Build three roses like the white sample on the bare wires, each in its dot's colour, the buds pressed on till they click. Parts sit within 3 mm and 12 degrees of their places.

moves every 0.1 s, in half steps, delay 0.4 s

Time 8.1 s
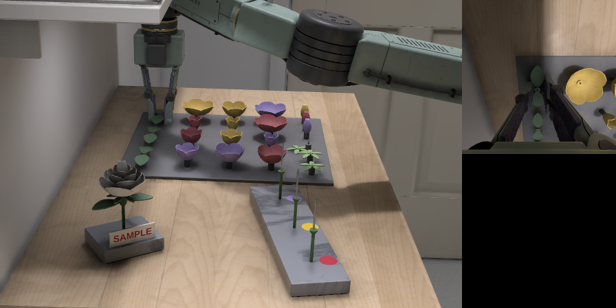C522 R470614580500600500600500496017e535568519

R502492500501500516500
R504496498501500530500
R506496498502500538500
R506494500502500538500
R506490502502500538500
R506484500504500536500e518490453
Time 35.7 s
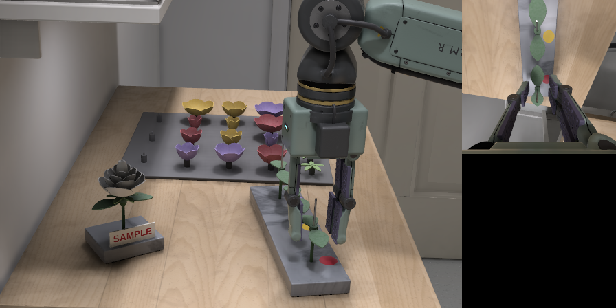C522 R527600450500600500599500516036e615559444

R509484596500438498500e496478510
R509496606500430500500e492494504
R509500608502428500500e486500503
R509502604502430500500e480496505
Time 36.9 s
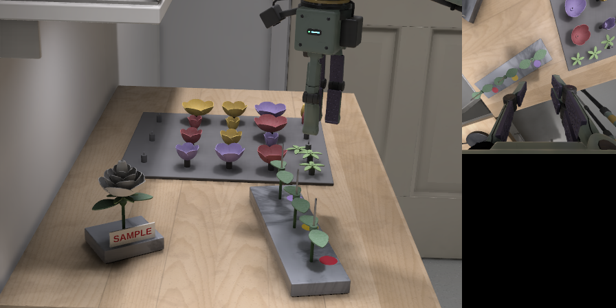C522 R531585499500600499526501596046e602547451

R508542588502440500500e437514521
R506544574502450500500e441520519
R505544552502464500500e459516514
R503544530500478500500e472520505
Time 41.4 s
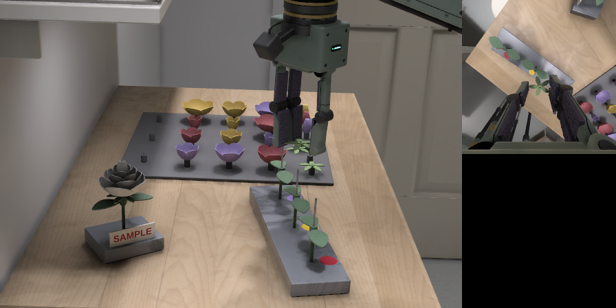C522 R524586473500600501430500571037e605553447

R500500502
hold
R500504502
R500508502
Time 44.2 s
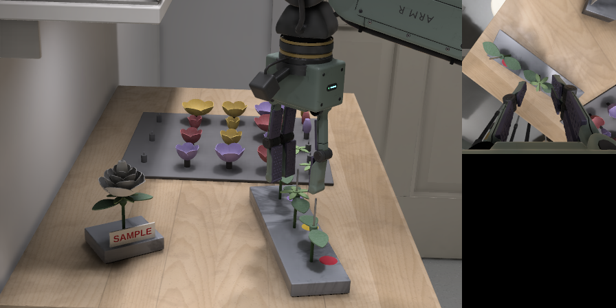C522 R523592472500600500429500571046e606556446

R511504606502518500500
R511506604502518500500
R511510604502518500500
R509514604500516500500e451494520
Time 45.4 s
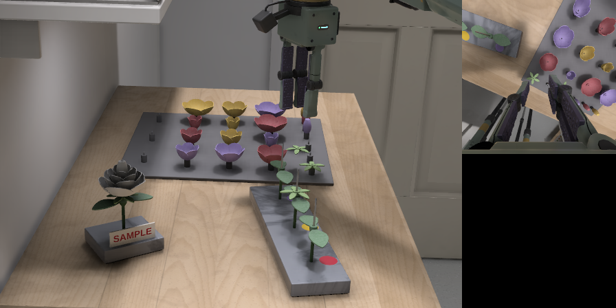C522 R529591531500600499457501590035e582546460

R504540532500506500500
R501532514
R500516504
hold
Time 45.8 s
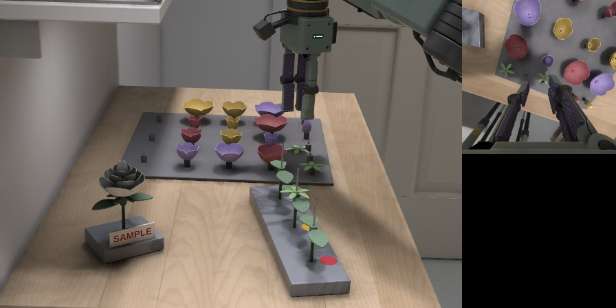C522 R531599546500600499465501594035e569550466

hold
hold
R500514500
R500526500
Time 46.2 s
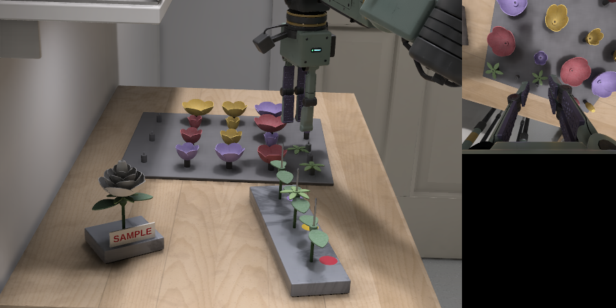C522 R531603548500600499467501594035e567552467

R500530500
R500526500
R500524500
R500524500
R500522500
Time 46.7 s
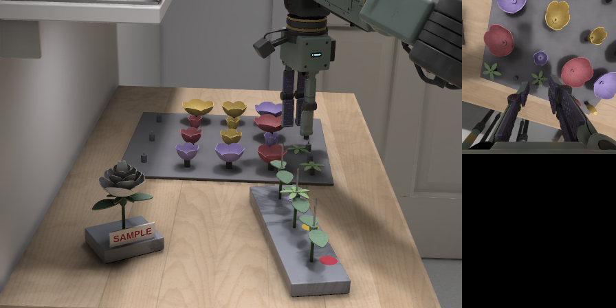C522 R531607548500600500466500594035e567553466

R500520500
R500512500
hold
hold
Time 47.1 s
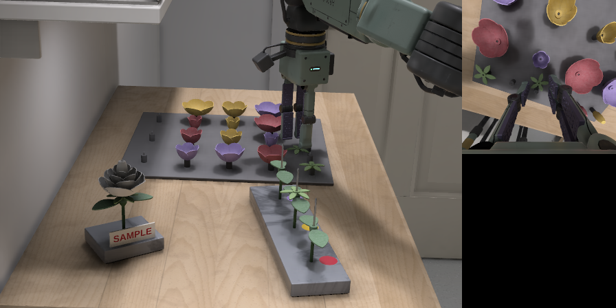C522 R531612548500600500466500594035e566555466

R500500500500500500487
hold
hold
hold
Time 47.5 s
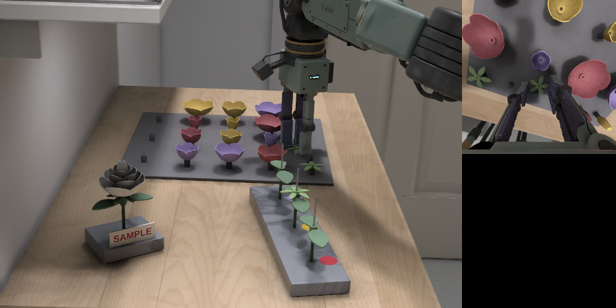C522 R531614548500600500466500594035e566556466

hold
hold
hold
hold
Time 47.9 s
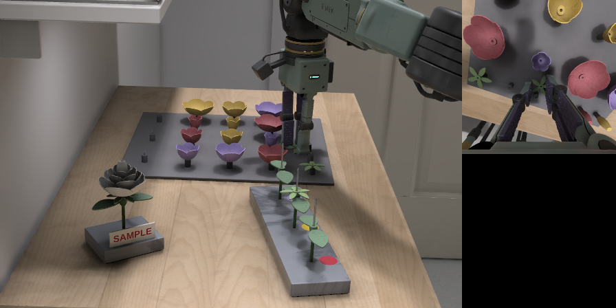C522 R531614548500600500466500594023e566556466

R500494500
R500484500
R500466500
R500446498
R498444490
R498468492
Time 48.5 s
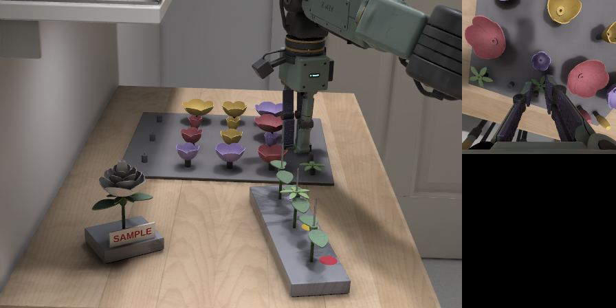C522 R531613548500600499467501594022e566555466

hold
hold
R500500500500500500524
hold
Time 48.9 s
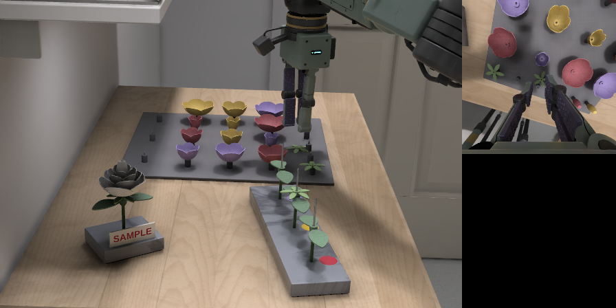C522 R531603547500600500466500594022e569551466

hold
hold
hold
hold
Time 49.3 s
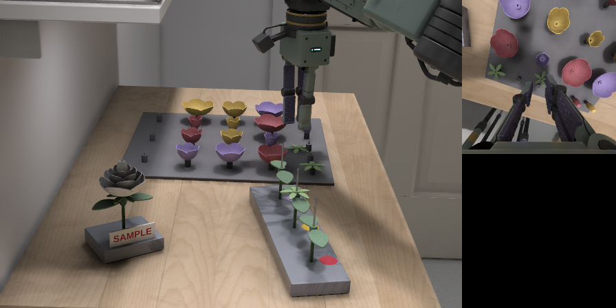C522 R531603547500600500466500594028e568551466

R500504500
R502518502
R502530504
R502530504
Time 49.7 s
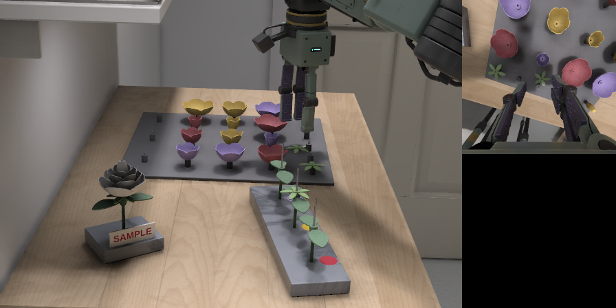C522 R531603547500600500466500594046e568551466

R500526504
R500526500500502500500
R500526500
R500524500
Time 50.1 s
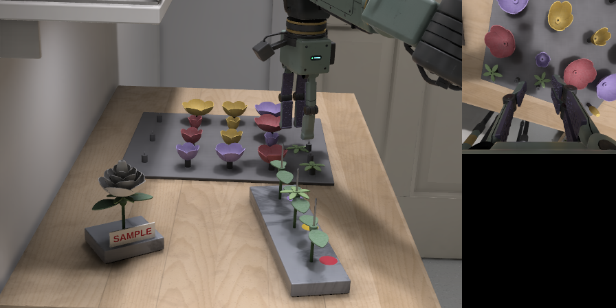C522 R531608548500600500466500594046e568553466

R500518500
R502510500
hold
hold
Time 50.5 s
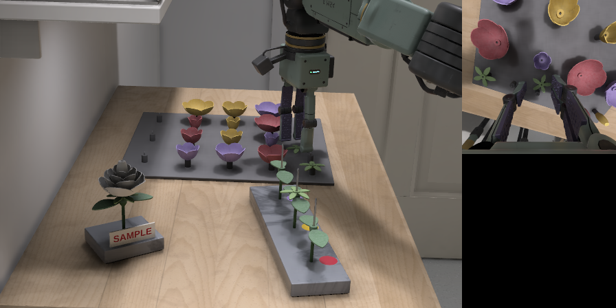C522 R531613548500600500467500594046e567555465

R498500500500500500476
hold
hold
hold
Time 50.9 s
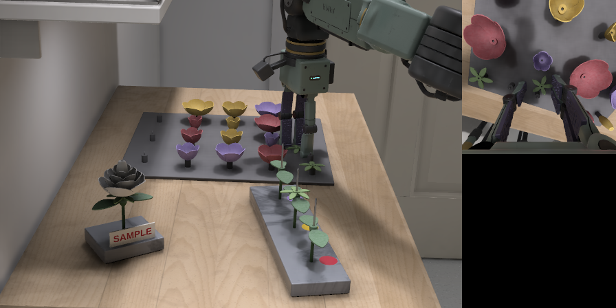C522 R531614548500600500467500594046e567556465

hold
hold
hold
hold
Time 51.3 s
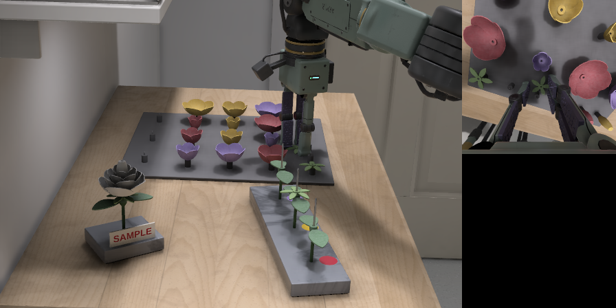C522 R531614548500600500467500595024e567556465

R500494500
R500484500
R500464500
R500446498
R497426486
R494418468500502500500
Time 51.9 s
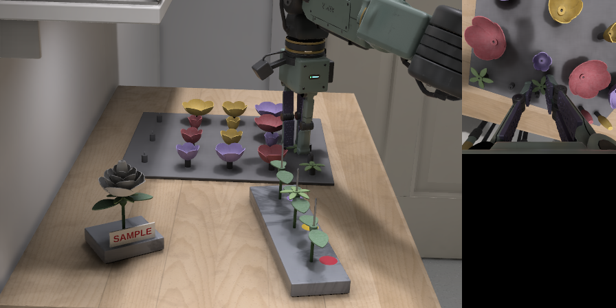C522 R531613548500600500467500594024e567555465

R487432441500506500500e535496474
R482452417500508500500e540514464
R479464405500508498500
R479468401500508498500
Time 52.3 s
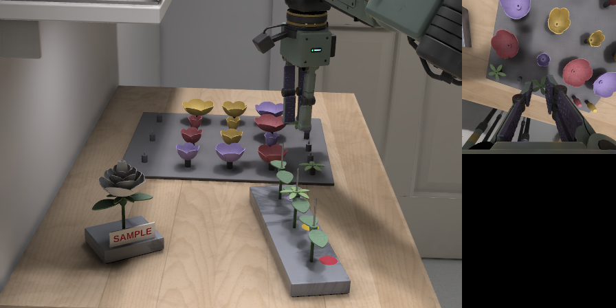C522 R530598545500600500468500595024e571550465

R479470399498508500500
R479474399498510500500e549496476
R479476399498510500500e553486479
R481482399498508500500e545494482
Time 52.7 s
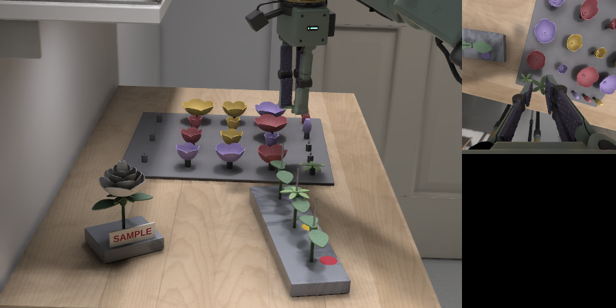C522 R526589526500600501474499596024e580553457

R482494409498508500500
R484508427500508500500e527504487
R487520449e530490493
R495526470498502502500e522494495
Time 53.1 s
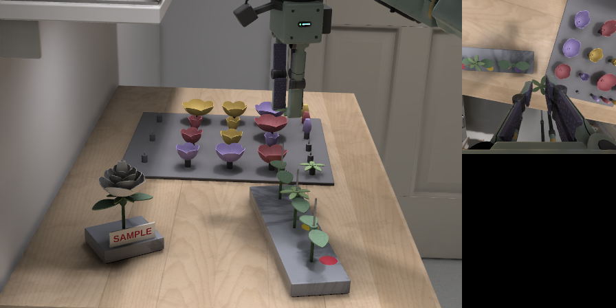C522 R522584504500600500480500598024e590552452

R497520488e510502496
hold
R500502500
hold
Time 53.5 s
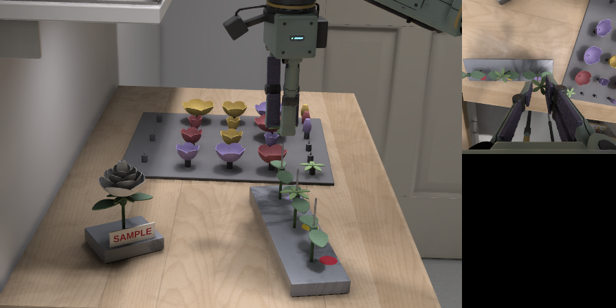C522 R520587493500600500484500599024e595552450

hold
R502502500
R502506500
R500510500
R500510500
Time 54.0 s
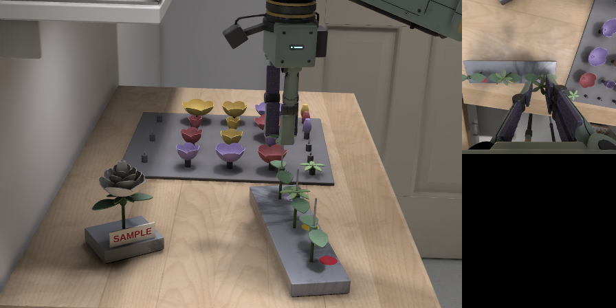C522 R520589492500600500484500599024e595553450

R500510500
R500510500
R500514500
R500518500
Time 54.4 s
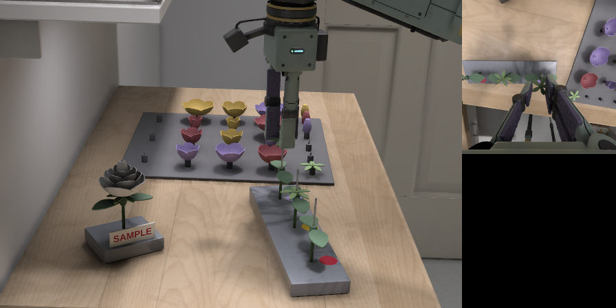C522 R520590492500600500484500599024e596553450

R500522500
R500522500
R500522500
R500520500
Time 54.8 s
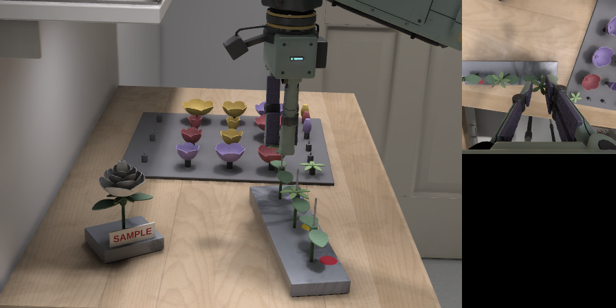C522 R520593492500600500484500599024e596555449

R500514500
R500508500
hold
hold
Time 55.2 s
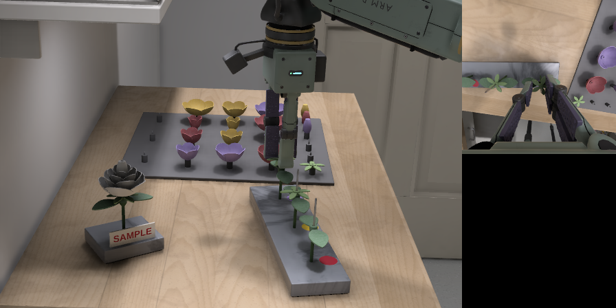C522 R520598492500600500484500599024e596557448

hold
R500500500500500500518
hold
hold
hold
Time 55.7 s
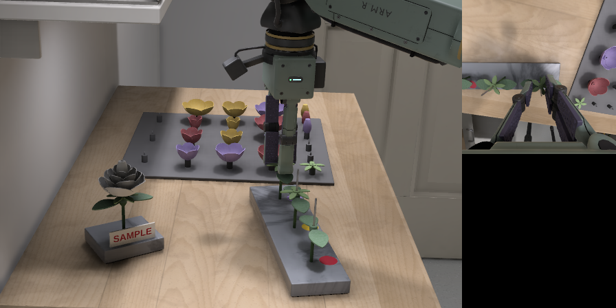C522 R520599492500600500484500599024e596557448

hold
hold
R500484500
R500458500
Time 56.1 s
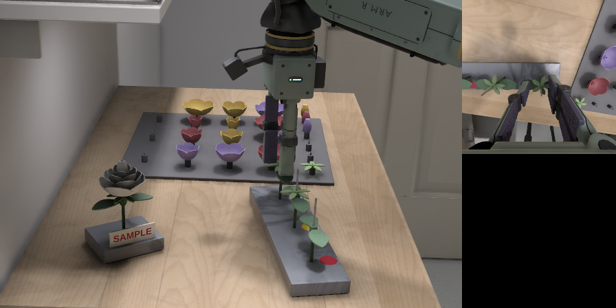C522 R520599492500600500484500599042e596557448

R507436512500510500500
R516428533500526500500
R527448557500544498504
R536484580500560498500
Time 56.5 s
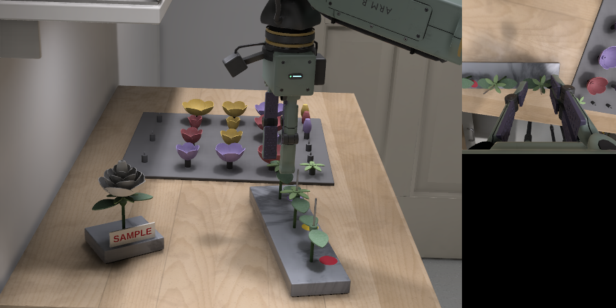C522 R520595492500600500484500599042e596556449

R540520590500568500500
R540544590500568500500
R536556578502560500500e480510505
R527560561502546498500e488502505
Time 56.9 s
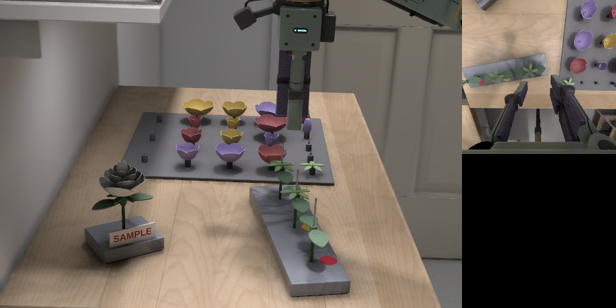C522 R525585503500600500513500599046e593552451

R520558541502532498500e488514501
R511554523502518500500e488526497
R505540512502508500500e494522494
R502518504e496512498
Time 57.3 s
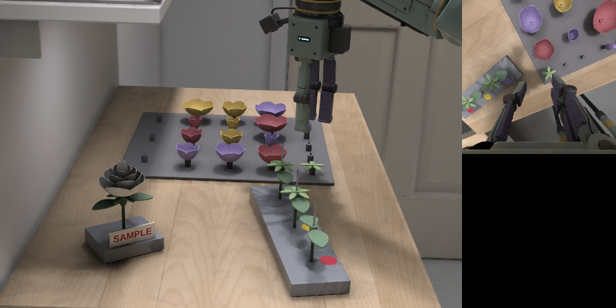C522 R533595520500600499554501584046e588554452

R500504500500500500500
hold
hold
R500514498
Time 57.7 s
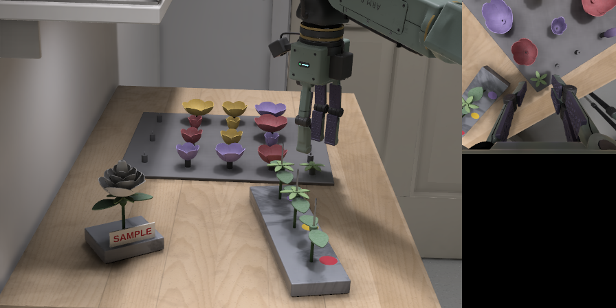C522 R534603523500600500561500579046e586558452

R498528498
R498530500
R500526500
R502524500
R500522500
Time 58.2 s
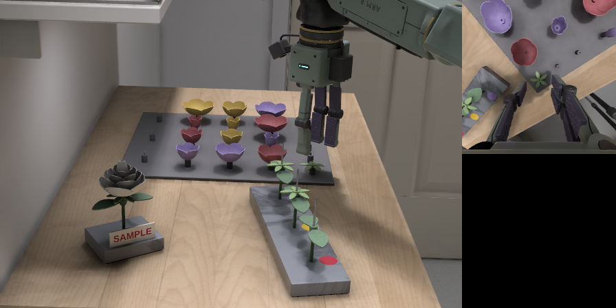C522 R534605523500600500561500579046e586560451

R498512500
R500504500
hold
R500500500500500500490
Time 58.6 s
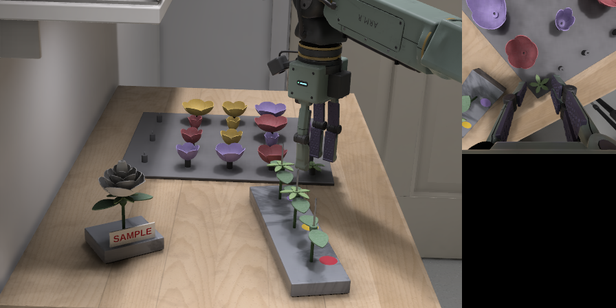C522 R534611523500600500561500579046e586562451

hold
hold
hold
hold
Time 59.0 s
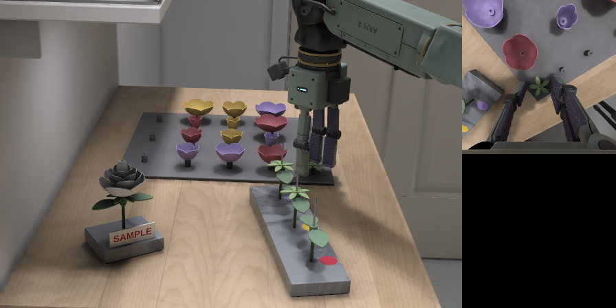C522 R534612523500600500561500579046e586562450

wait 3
R500494500
R500484500
R500462500
R500442496
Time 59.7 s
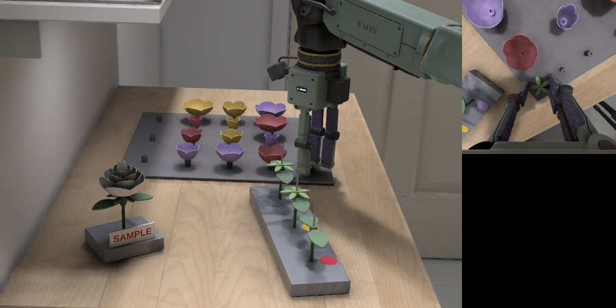C522 R534612523500600500561500579037e586562450

R499422480500498500500
R496412458
R493422432500496500500
R490442412500494500500
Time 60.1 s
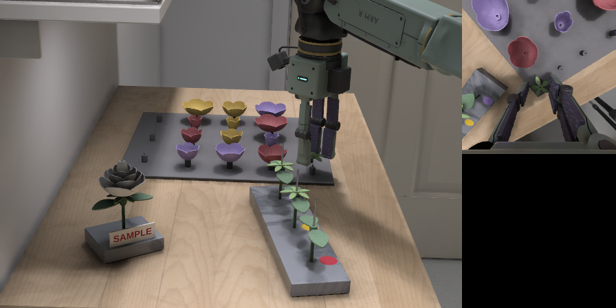C522 R534605523500600500561500579037e587559451

R489458398500492500500e563478487
R491472394500492500500e564476491
R491482388498490500500
R489492390498492500500
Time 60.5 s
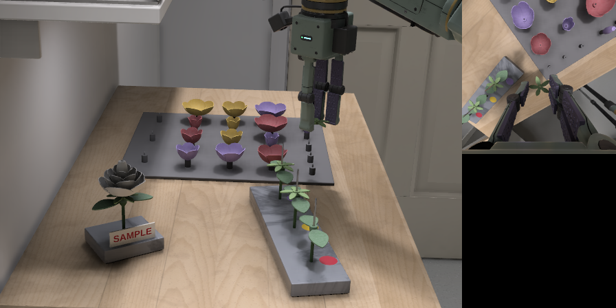C522 R532588510500600500559500581037e594555450

R486498387498492500500e542490496
R489502390498492500500e538484500
R491502390498492500500e524498497
R489504388500492500500
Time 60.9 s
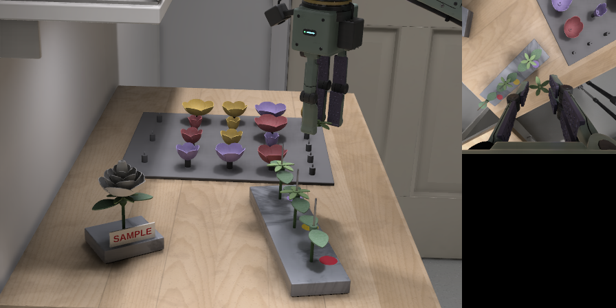C522 R530584487500600501554500584037e606553447

R489506402500492500500
R492512418498494500500
R493522440496496500500
R494530466498496500500
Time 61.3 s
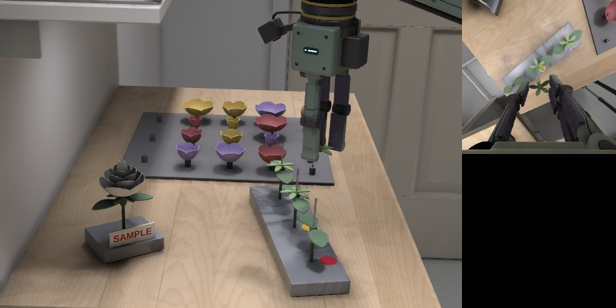C522 R528584463500600501548499587037e612553446

R497524486
hold
hold
hold
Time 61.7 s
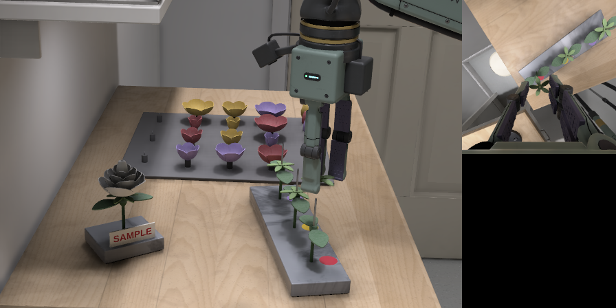C522 R527588450501600500545499589037e612556445

R498504500
R498508500
R498510500
R498510500
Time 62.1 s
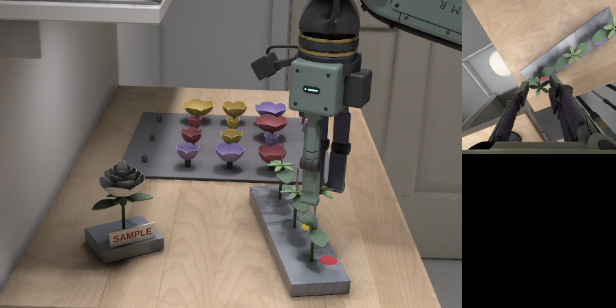C522 R527589449500600500545500589037e612556445

R500510500
R500510500
R500518500e508492502
R500526500e514484503
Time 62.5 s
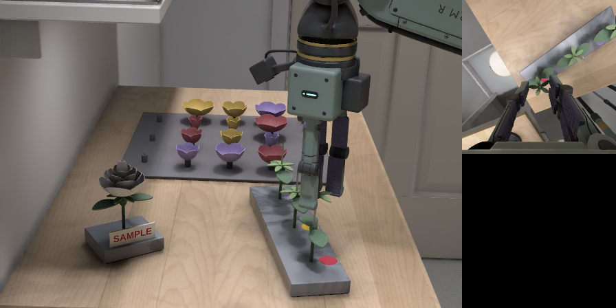C522 R526591449500600500545500589037e612557445

R500528500e512492501
R500528500
R500522500
R500510500
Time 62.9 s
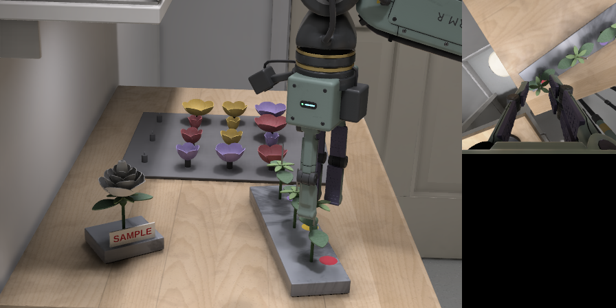C522 R526595449500600500545500589037e613556445

hold
hold
R500500500500500500509
hold
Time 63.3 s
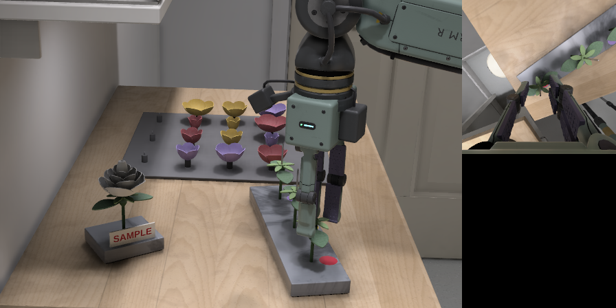C522 R526599449500600500545500589037e614557444

hold
hold
R500486500
R500460500
R499436512500502500500
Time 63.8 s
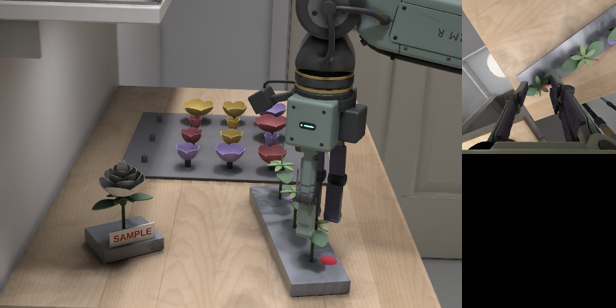C522 R526599449500600500545500589047e614557444

R498424532500504500500
R497438560500508500516
R496470586500510500500
R495492606500512500500
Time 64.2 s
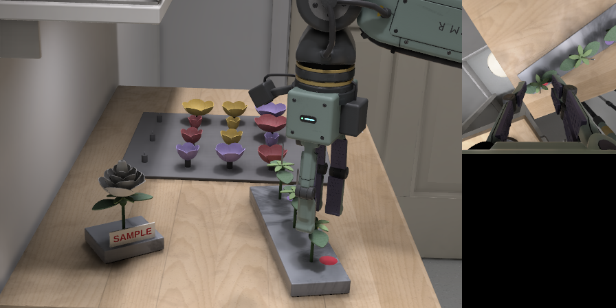C522 R526594450500600500545500589047e613554446

R495502612500512500500e470500505
R495500612500512500500e464498508
R495500610502512500500e458498510
R495500610502512500500e450502510
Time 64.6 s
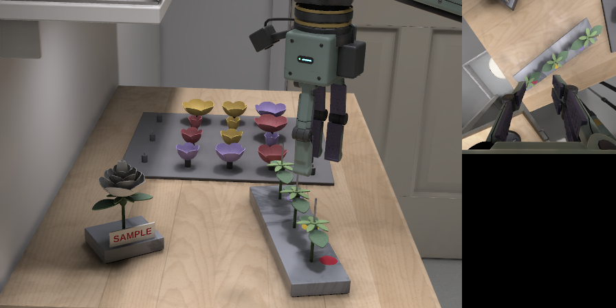C522 R526584464500600500550500587055e610548448

R495504608502512500500
R495506610502512500500
R495508610500512500500
R495510612500512500500
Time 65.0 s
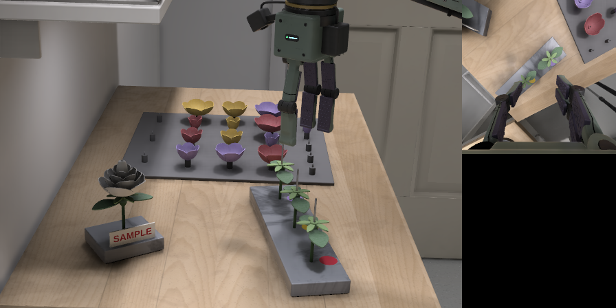C522 R525584488500600500558500582062e601548450

R495514610502512500500
R495516606502512500500e428508536
R495518610502514500500e416522538
R493520608502512500500e420514546
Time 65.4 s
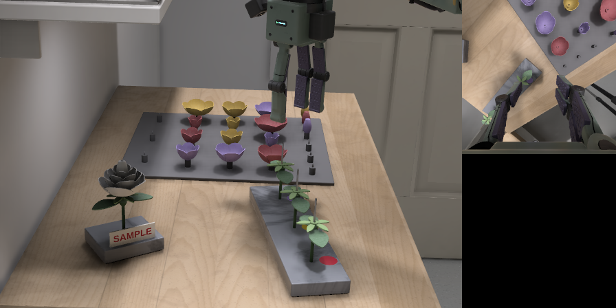C522 R524585511500600499565501576062e589545456

R495520606500512500500
R495520608500512500500
R495520608502512500500e423522564
R495520610502512502500e421532568
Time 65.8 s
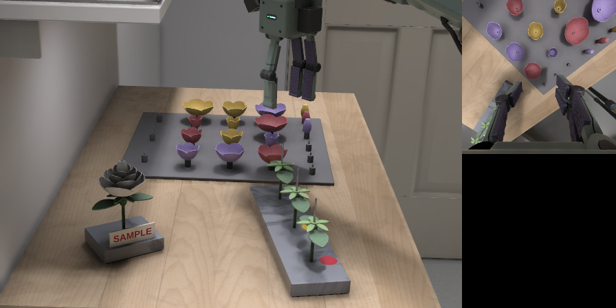C522 R523588535500600500572500570063e573546465

R495522610502512502500
R495522598500510500500
R496526588502510500500
R497532564502508500500
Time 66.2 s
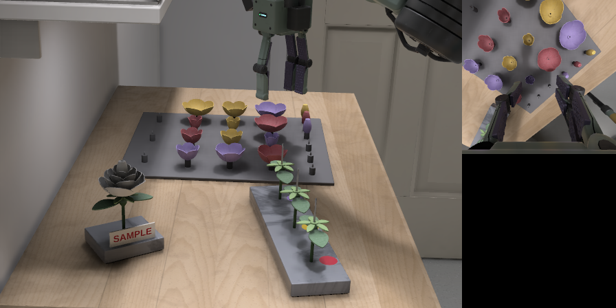C522 R522593558501600500577500564062e557549480

R498538536
R499532516502502502500
hold
hold
